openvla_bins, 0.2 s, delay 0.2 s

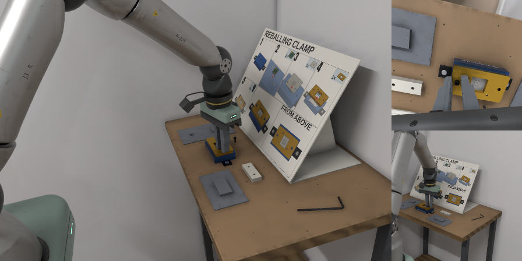R 71 40 841, 12 87 47, -53 -35 77, 13. Camera 482, -11 -87 -47

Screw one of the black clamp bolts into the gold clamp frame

128 128 128 118 51 86 30
